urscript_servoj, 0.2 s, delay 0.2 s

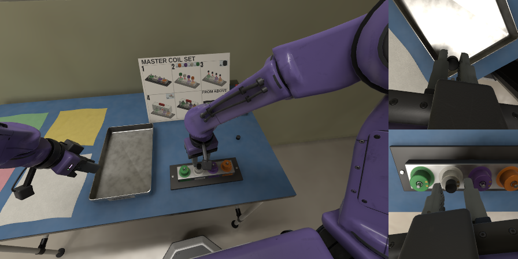R joints 154 1 28 122 -10 -43 47, 394 -94 98, 0 0 -100, 11 -99 0, 32. L joints 170 -15 -14 133 66 -49 -83, 415 246 154, 22 -22 -95, -71 -71 0, 18. Torso joints 742. Base. Head -12 50. Camera 125 -16 603, 63 -13 -77, -21 -98 0
servoj([2.6832, 0.0225, 0.4864, 2.1228, -0.1783, -0.7561, 0.8205]) # right
rq_move(169) # right
servoj([2.9585, -0.2671, -0.2428, 2.3208, 1.1439, -0.8502, -1.4501]) # left
rq_move(206) # left
set_torso([0.742])
set_base([0.000, 0.000, 0.0000])
set_head([-0.2111, 0.8735])

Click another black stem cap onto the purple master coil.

servoj([2.5631, 0.1145, 0.3981, 1.9146, -0.2074, -0.8919, 0.7329]) # right
rq_move(154) # right
servoj([2.9597, -0.2678, -0.2435, 2.3202, 1.1429, -0.8524, -1.4478]) # left
rq_move(255) # left
